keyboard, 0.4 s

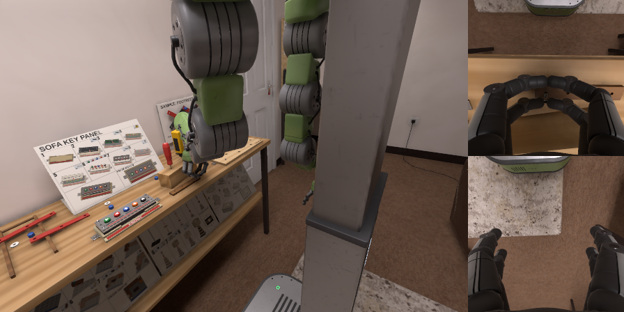R 371 720 854, 1 100 0, -77 0 63, 126, tips 18 -74 147, 18 74 147, -18 74 147, -18 -74 147. L -212 481 838, 3 100 -2, -63 1 -78, 0, tips 18 8 130, 18 -5 130, -18 -10 131, -18 9 131. Base. Camera 1330, -4 43 90, 100 9 0

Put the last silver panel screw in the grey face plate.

L> a2 r29 s7 e2
